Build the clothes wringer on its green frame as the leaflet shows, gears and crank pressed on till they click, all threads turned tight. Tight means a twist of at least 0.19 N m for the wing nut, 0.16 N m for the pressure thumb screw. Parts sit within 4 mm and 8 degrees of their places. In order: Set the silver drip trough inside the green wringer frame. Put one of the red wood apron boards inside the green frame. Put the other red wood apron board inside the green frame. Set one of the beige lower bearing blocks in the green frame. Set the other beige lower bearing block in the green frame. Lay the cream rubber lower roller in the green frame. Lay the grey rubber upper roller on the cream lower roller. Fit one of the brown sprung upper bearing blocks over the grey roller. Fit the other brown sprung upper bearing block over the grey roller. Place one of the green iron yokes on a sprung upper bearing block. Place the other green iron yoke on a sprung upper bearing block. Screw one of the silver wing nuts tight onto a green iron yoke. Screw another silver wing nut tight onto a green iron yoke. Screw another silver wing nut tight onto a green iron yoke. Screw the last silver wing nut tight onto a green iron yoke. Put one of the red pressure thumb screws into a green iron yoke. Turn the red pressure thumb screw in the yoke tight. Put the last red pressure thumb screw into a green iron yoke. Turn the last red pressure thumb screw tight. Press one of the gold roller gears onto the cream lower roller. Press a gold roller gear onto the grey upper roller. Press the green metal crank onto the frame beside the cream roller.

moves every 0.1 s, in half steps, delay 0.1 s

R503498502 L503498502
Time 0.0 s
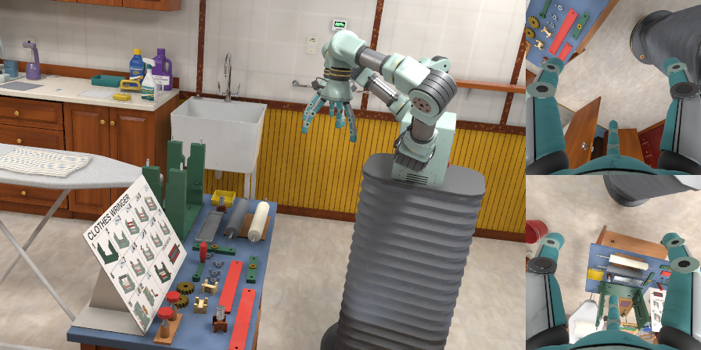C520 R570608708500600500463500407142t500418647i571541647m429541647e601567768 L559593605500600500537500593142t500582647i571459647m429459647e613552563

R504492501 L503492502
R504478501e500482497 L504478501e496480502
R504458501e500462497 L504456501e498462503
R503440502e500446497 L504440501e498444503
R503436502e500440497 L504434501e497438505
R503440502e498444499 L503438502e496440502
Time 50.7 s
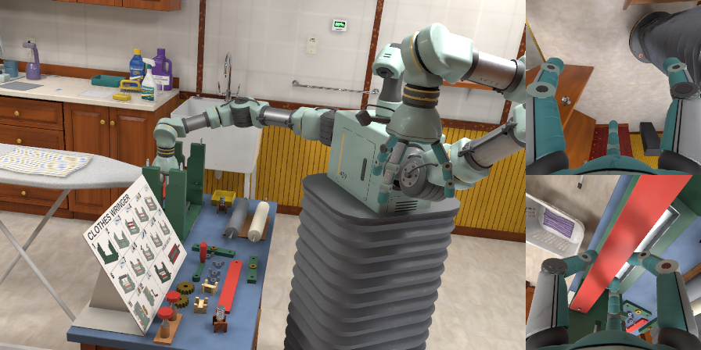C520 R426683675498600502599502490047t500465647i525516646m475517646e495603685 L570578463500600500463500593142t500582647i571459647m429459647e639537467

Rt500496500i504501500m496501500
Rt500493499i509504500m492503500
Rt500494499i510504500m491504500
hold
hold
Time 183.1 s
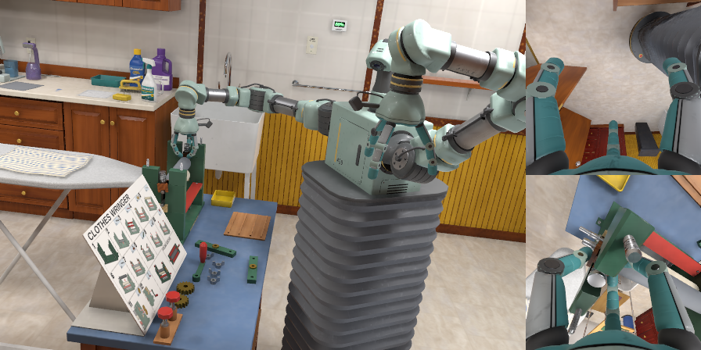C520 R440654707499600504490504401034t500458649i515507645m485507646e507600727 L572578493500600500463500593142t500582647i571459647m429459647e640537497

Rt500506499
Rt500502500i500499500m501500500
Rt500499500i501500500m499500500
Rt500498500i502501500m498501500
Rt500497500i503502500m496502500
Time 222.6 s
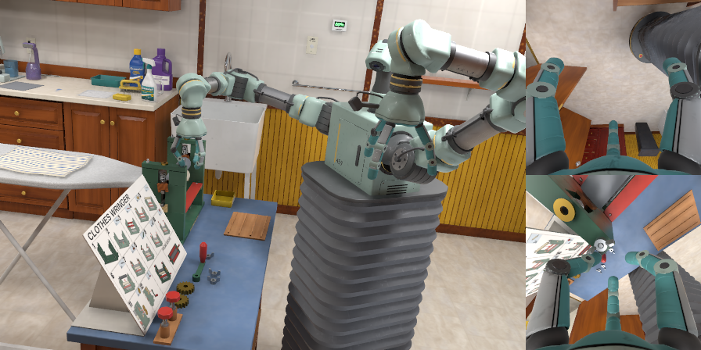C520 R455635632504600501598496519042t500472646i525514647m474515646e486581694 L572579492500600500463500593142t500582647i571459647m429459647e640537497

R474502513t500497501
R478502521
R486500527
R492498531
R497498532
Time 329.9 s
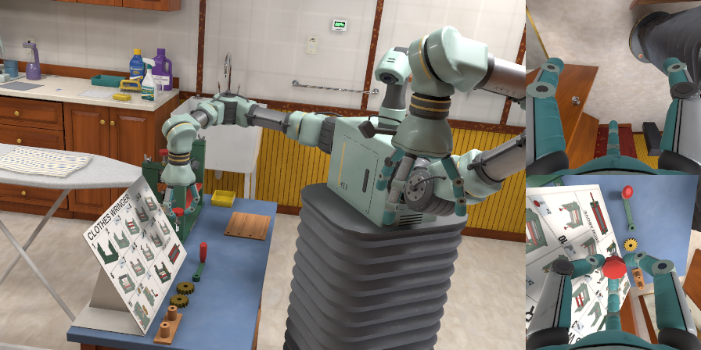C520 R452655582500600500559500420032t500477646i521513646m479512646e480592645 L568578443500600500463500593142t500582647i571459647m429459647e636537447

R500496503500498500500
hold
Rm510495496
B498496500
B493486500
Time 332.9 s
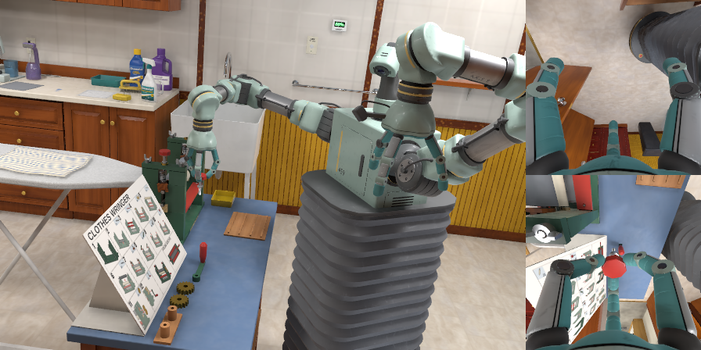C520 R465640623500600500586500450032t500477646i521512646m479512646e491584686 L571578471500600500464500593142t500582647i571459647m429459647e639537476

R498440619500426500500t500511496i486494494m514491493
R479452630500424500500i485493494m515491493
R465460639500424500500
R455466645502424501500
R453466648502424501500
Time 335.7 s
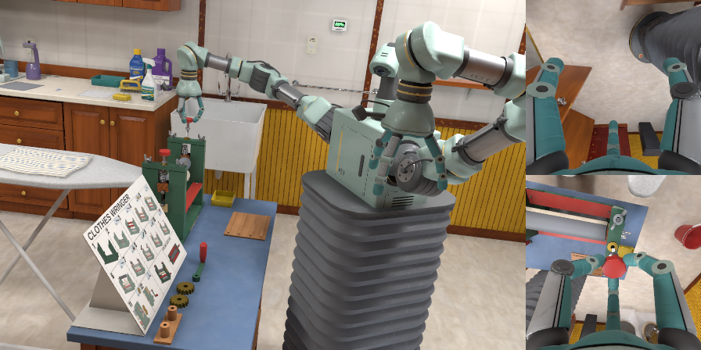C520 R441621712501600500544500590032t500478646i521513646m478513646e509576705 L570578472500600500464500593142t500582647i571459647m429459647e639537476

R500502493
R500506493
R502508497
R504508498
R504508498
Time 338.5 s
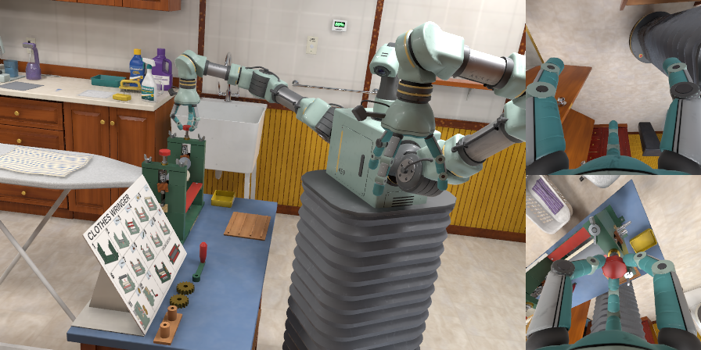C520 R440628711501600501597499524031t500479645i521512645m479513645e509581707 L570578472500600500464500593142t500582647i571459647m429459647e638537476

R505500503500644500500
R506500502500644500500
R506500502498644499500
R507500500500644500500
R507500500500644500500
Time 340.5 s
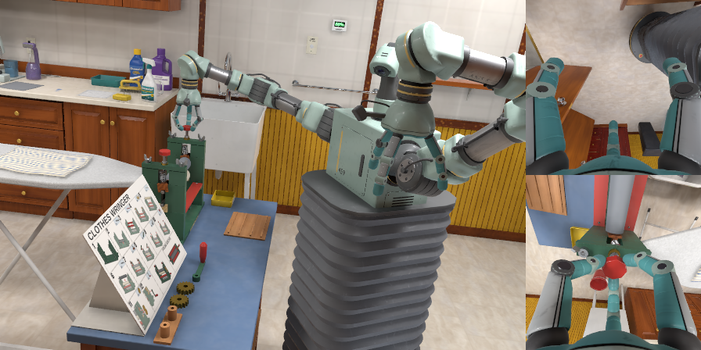C520 R441628711499600500412499547031t500479645i520513645m479513645e510589708 L570578472500600500464500593142t500582647i571459647m429459647e639537476

hold
hold
R503500500500498500500t499513494i481491490m519488490
R503500500500488500500t500505498i493497497m507496497
R504500501500450500500t500499500i501500500m499500500
R503500502500408500500t500498500i502501500m499501500
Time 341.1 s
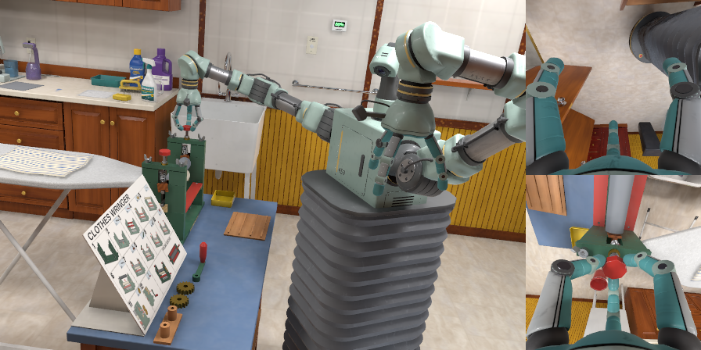C520 R441628711499600500411499545032t500478645i521514645m478513646e510589709 L570578472500600500464500593142t500582647i571459647m429459647e639537476

R503498502500374500500t500497500i503501500m498502500
R500498503500362500500
R500496500500360500500i501500500
R501494498500360500500t500498500m501500500
R501494498500360500500t500498500i501500500m501500500
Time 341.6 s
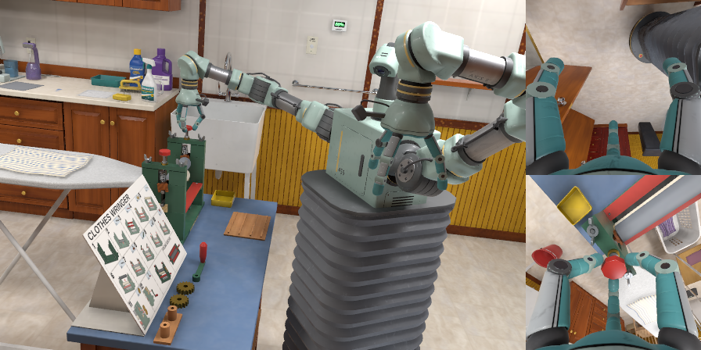C520 R441629711499600499410499457039t500475645i524515646m475515646e510588709 L570578472500600500464500593142t500582647i571459647m429459647e639537476

R501496498500358500500
R503496500500358500500t500498501i501500501m499500501
R503496500500358500500t500498501i501500501
R503496500500360500500t500498501i501500501
R503498500500360500500i501500500m499500500
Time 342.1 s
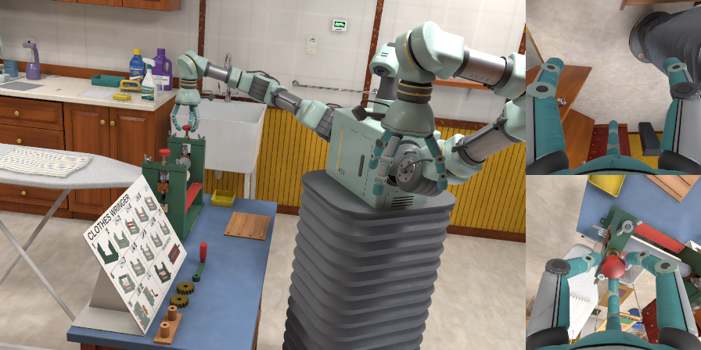C520 R441629711500600499491499400042t500472646i525515646m475515646e509586708 L570578472500600500464500593142t500582647i571459647m429459647e639537476

R504498498500360500500t500499500
R504496498499358502500
R504496498499358502500t500499500e497484498
R503496500500358500500
R503496500500360500500
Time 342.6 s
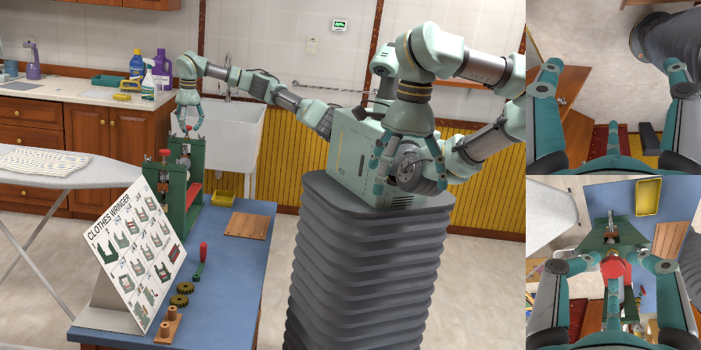C520 R441629711501600499581498442043t500470646i526515646m474515646e509584707 L570578472500600500464500593142t500582647i571459647m429459647e639537476

R503496500500360500500
R503496500500360500500
R504496498500360500500
R504496498499360502500
R503496500499360502500
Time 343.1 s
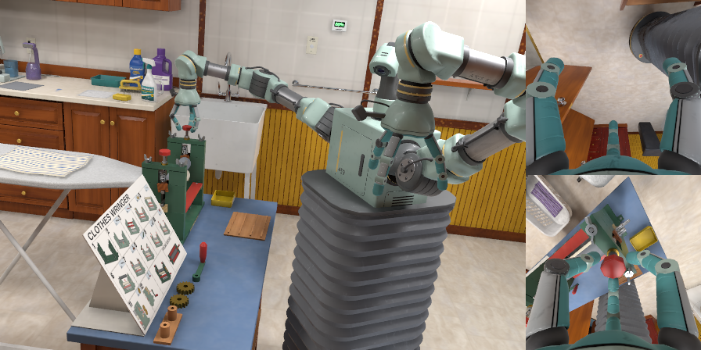C520 R441629711501600501592498540044t500470646i526515646m474515646e509581707 L570578472500600500464500593142t500582647i571459647m429459647e639537476

R504498501500358500500
R503496500500358500500
R503496500500358500500
R504496498500360500500
R504496498500360500500
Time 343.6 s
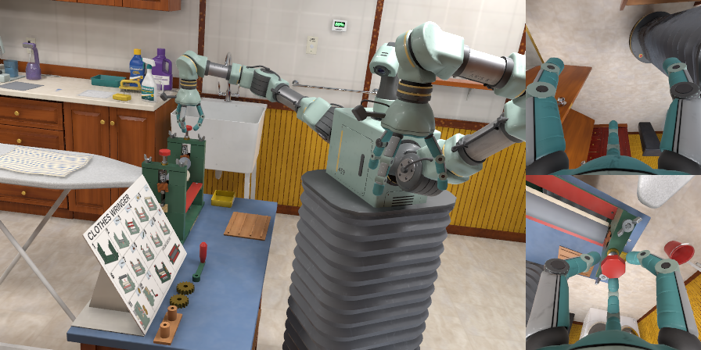C520 R441629711500600501512499599044t500470646i526515646m474515646e510580708 L570578472500600500464500593142t500582647i571459647m429459647e639537476

R503498500500368500500
R503496500500406500500
R503496500500450500500
hold
hold
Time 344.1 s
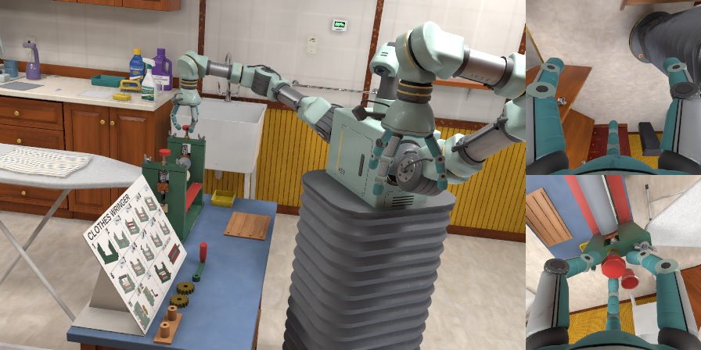C520 R441629711499600501444498583044t500470646i526515646m474515646e511580708 L570578472500600500464500593142t500582647i571459647m429459647e639537476

hold
R503498500500502500500t500504500i497498500m503498500
R503498500500506500500t500508500i494496500m506496500
R503496500500512500500t500505499i493496498m507496498
R504496498500526500500t500500501i498499500m502499500
R503496500500564500500t500506498i493496497m507496497
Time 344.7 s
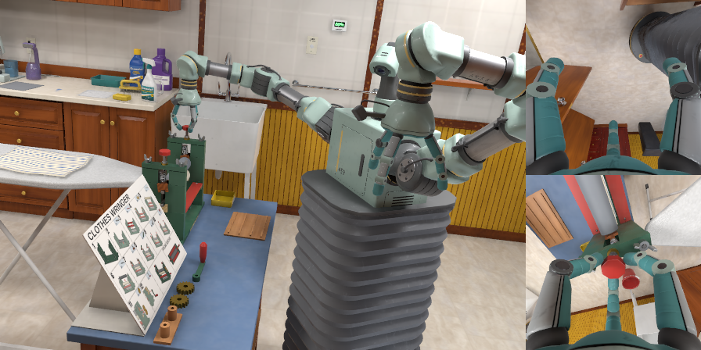C520 R441629711499600501447499585035t500475646i522512646m478513646e511579708 L570578472500600500464500593142t500582647i571459647m429459647e639537476

R504496498500606500500t500515494i483491492m516490492
R504496501500636500500t500521490i474487486m525484485
R506496499500646500500t500521490i474487485m525484485
R506496499502648501500m524483485
R506496499502648501500
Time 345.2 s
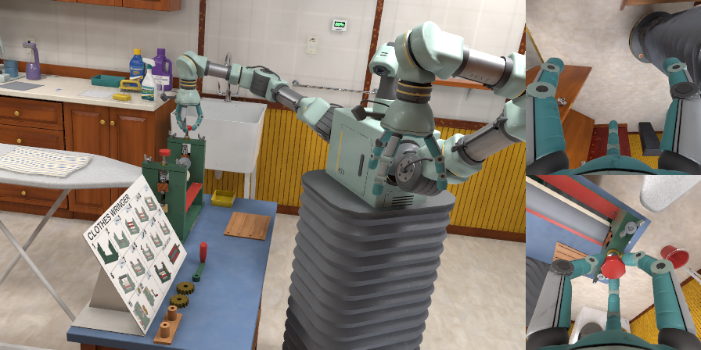C520 R440629711500600501525499597031t500477646i521511646m480513646e510581708 L570578472500600500464500593142t500582647i571459647m429459647e639537476

R504496498500648500500
R504496498500648500500i474488486
R504496498500650500500
R504496498500650500500
R504496498500650500500
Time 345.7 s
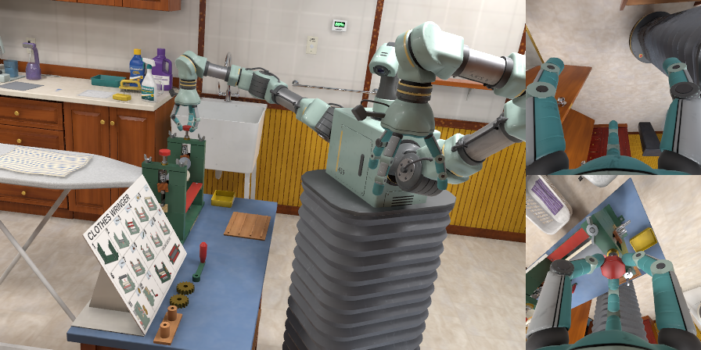C520 R441629711501600500597499522031t500477646i521511646m480512646e509582707 L570578472500600500464500593142t500582647i571459647m429459647e639537476

R504496498500648500500
R504496498501648498500
R504496498501648498500
R504496498500650500500
R504496498502650501500
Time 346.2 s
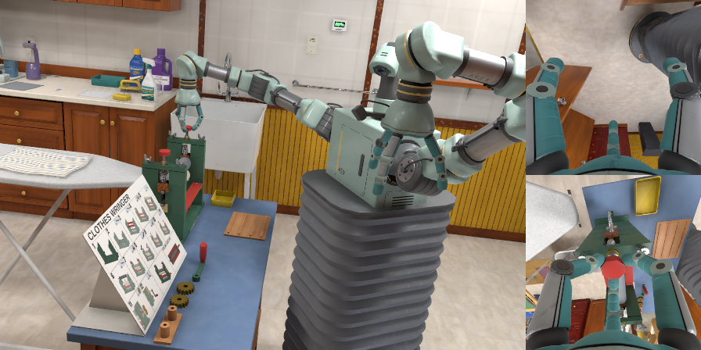C520 R441629711501600499565498424031t500477646i520511646m480512646e509584707 L570578472500600500464500593142t500582647i571459647m429459647e639537476

R504496498500650500500
R504496498500648500500i475489486m524483485
R503496500500648500500
R503496500500648500500
R503496500500650500500
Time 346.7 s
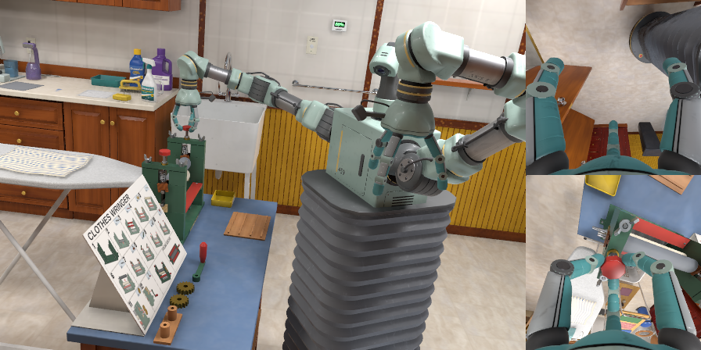C520 R441629711500600499462499408031t500477646i520511646m479512646e509587708 L570578472500600500464500593142t500582647i571459647m429459647e639537476

R503496500500650500500
R503496500500650500500
R503496500500648500500
R503496500500648500500m523482485
R504496501500642500500
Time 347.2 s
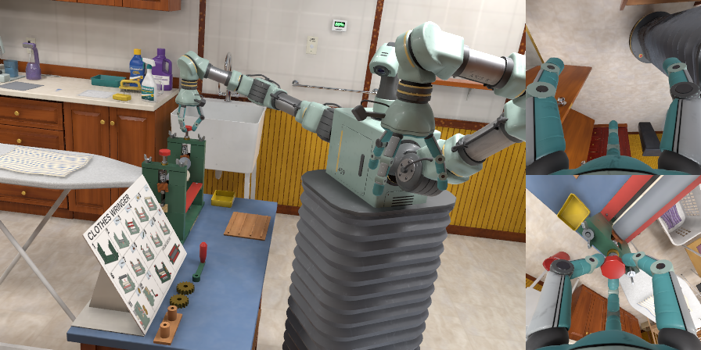C520 R441629711499600500400499491031t500477646i520511646m479512646e509589708 L570578472500600500464500593142t500582647i571459647m429459647e639537476

R504496501500602500500
hold
hold
hold
hold
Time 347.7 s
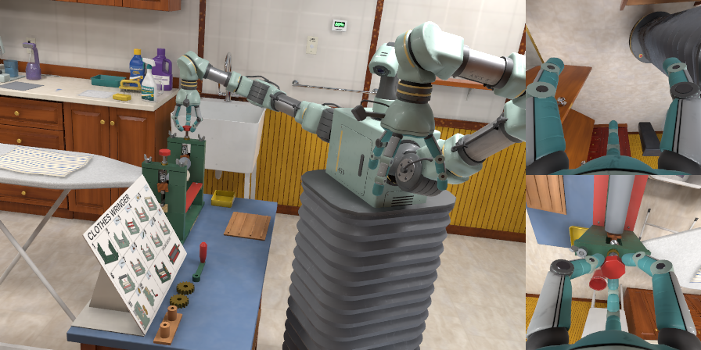C520 R440629711499600500411499545031t500477646i520511646m479512646e509590708 L570578472500600500464500593142t500582647i571459647m429459647e639537476

R504496501500498500500t500516493i480492490m518486490
R504496501500488500500t500505498i493497497m506495497
R504496501500446500500t500499500i501500500m499500500
R504496501500400500500t500498500i502501500m499501500
R504496501500366500500t500497500i503501500m498501500
R503496500500354500500t500497500m498502500
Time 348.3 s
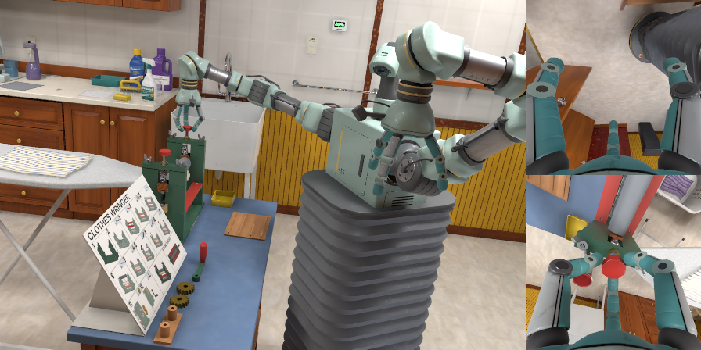C520 R441629711499600500401499512036t500474646i523513646m477513646e509590708 L570578472500600500464500593142t500582647i571459647m429459647e639537476

R503496500500350500500
R501496498500350500500e501484496
R502498497500350500500
R502496497500350500500i501501500
R504496498500350500500t500499500m499500500
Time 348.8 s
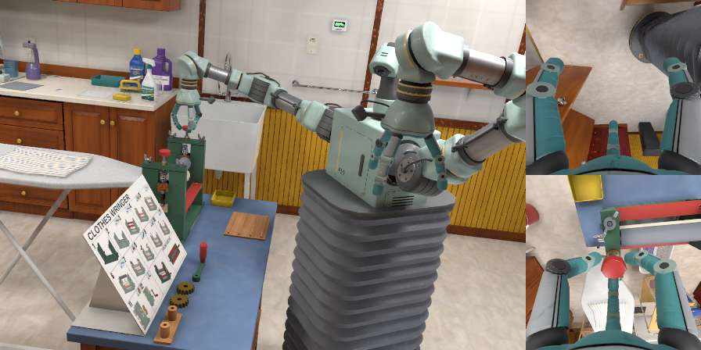C520 R441629711500600499444499417040t500472646i524513646m475514646e509587708 L570578472500600500464500593142t500582647i571459647m429459647e639537476

R503496500500350500500i502501500
R503498500500350500500m499501500
R503496500498350499500t500499500
R503496500500350500500
R503496500500350500500
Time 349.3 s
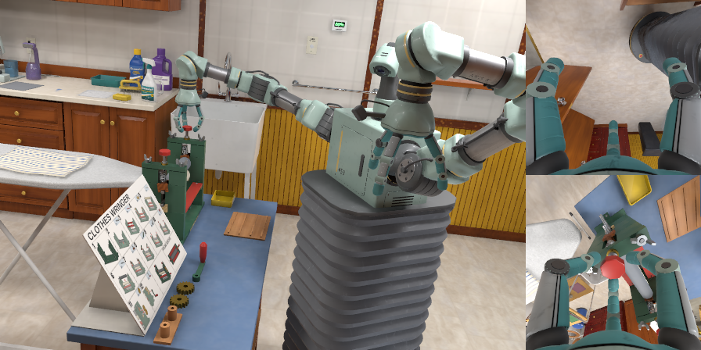C520 R441629711501600499548499412043t500470646i526514646m474515646e509585708 L570578472500600500464500593142t500582647i571459647m429459647e639537476

R503496500499350502500
R504496498500350500500
R504496498500352500500
R504496498500350500500
R503496500500350500500
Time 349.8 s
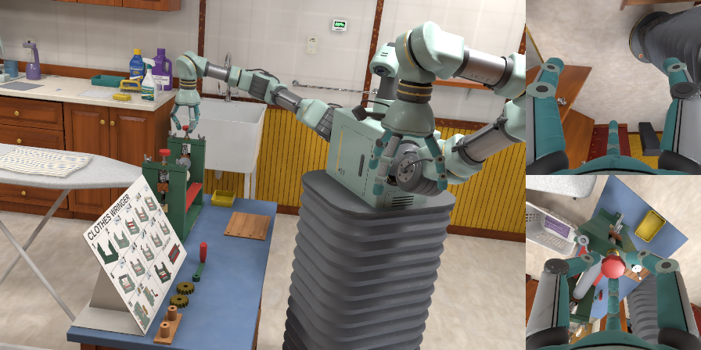C520 R441629711501600501600499503044t500470646i526514646m474515646e509584707 L570578472500600500464500593142t500582647i571459647m429459647e639537476

R503496500500350500500
R503496500500350500500
R504496498498350499500
R503496500498350499500
R503496500500352500500
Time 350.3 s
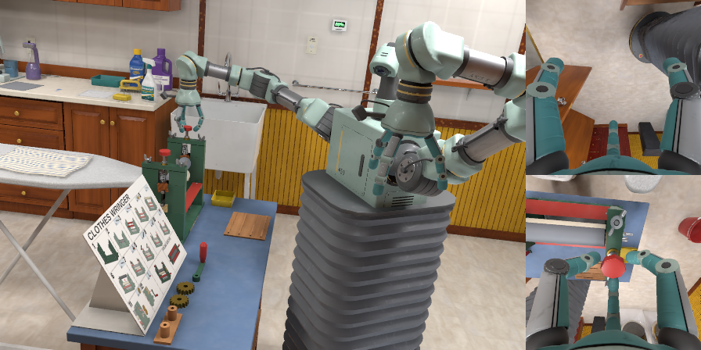C520 R441629711501600501542498591044t500470646i526514646m474515646e510582708 L570578472500600500464500593142t500582647i571459647m429459647e639537476

R503498500499352502500
R504498498499358502500
R503496500500398500500
R504496501500446500500
hold
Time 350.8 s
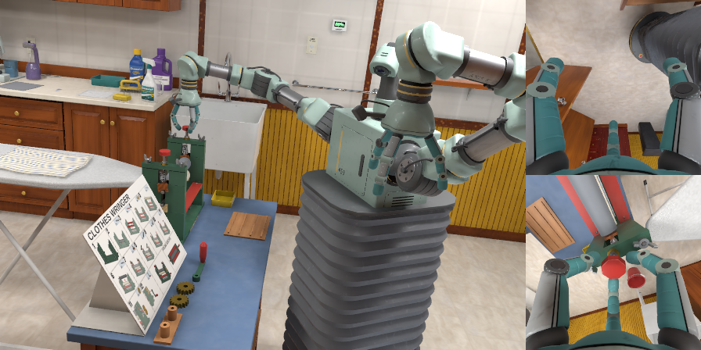C520 R441629711499600501450499586044t500470646i526514646m474515646e511581708 L570578472500600500464500593142t500582647i571459647m429459647e639537476

hold
hold
R504496498500504500500t500504500i497499500m503498500
R504496498500506500500t500508500i494497500m506496500
R503496500500512500500t500505499i493497498m507496498
R503498500500526500500t500502500i499499500m502499500
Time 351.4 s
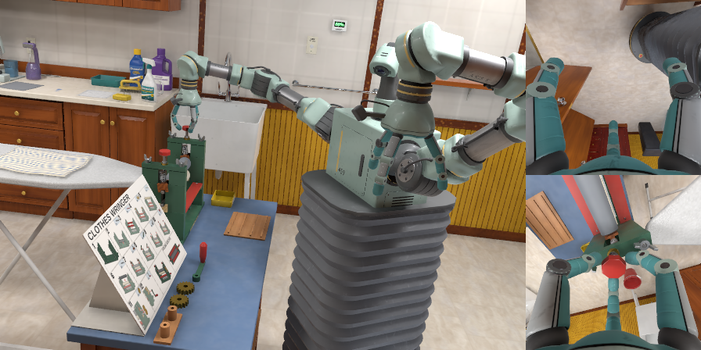C520 R441629711499600501448499585038t500474646i524513646m477514646e511581708 L570578472500600500464500593142t500582647i571459647m429459647e639537476

R503498500500564500500t500505498i494497498m505497498e496494495
R503496500500606500500t500513495i484492493m515491493
R503496500500634500500t500516494i481490491m518488491
R503496500502646501500
R503496500502648501500
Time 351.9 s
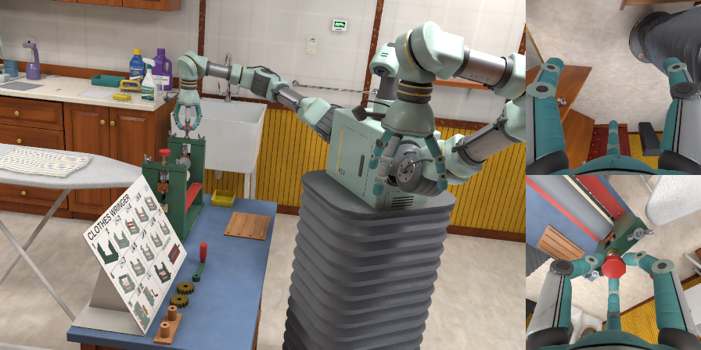C520 R441629711500600501497499600032t500476646i522512646m480512646e510581708 L570578472500600500464500593142t500582647i571459647m429459647e639537476

R503496500502648501500t500515493i481490490m518488490
R503496500500648500500t500514494i482491492m516489492
R503496500500648500500
R504496501500648500500m516489491
R504496501500648500500i482491491
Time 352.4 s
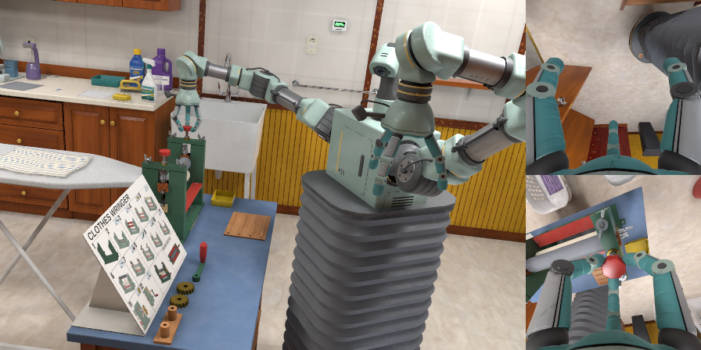C520 R441629711501600501587499549032t500477646i521512646m480512646e510582707 L570578472500600500464500593142t500582647i571459647m429459647e639537476

R504496501500648500500
R504496501500650500500t500515493i481490490m518488490
R506496499501650498500t500514494i483491492m517489492
R506496499501648498500t500515493i481490490m518488490
R506496499500648500500t500518492i479489489m521487489
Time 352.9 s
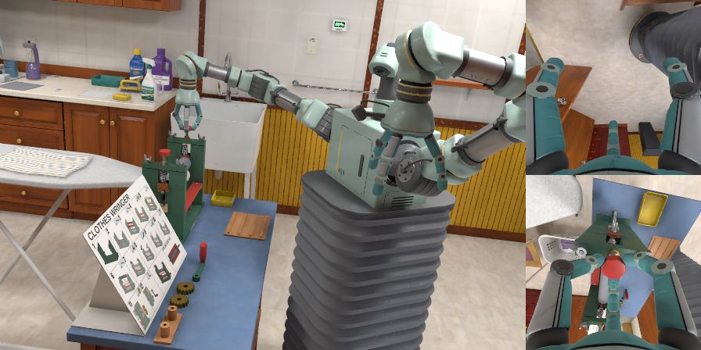C520 R440629711501600499584499445032t500477646i521512646m479512646e509584708 L570578472500600500464500593142t500582647i571459647m429459647e639537476

R506496499500648500500t500520491i477487487m523485487
R506496499500648500500t500520490i476486486m524485485
R504496498500648500500
R504496498500648500500t500520490
R504496498500650500500
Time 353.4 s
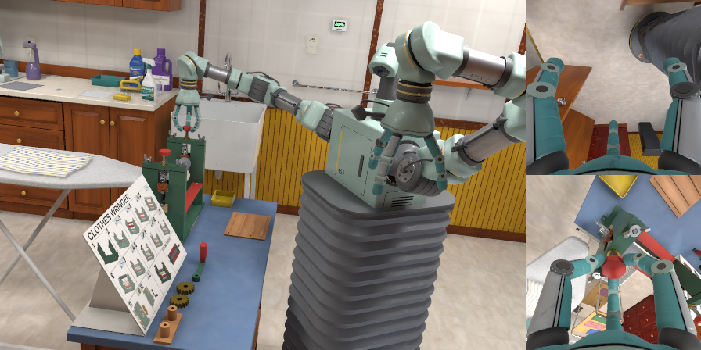C520 R441629711500600499491499400031t500477646i521512646m479512646e509587708 L570578472500600500464500593142t500582647i571459647m429459647e639537476

R504496498500648500500
R504496498500648500500
R504496498500648500500
R504496498500648500500t500518492i478488488m522486488e497504498
R504496498500648500500t500520491i476486486m524484486
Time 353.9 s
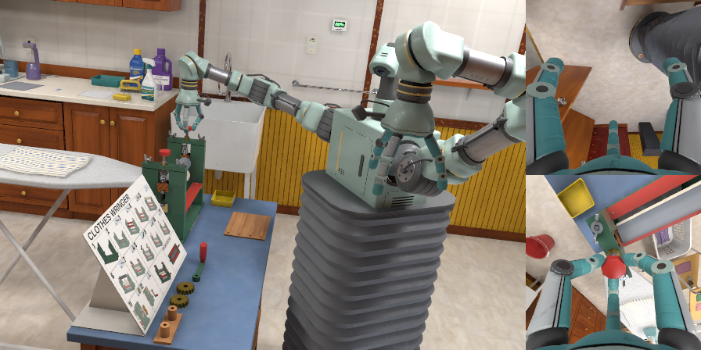C520 R441629711499600499407499462031t500477646i521512646m480512646e509589708 L570578472500600500464500593142t500582647i571459647m429459647e639537476

R504496498500640500500
R504496498500602500500
Rt500518492i478488488m521486488
Rt500517492i480489489m520487489
Rt500514494i483490491m516489491
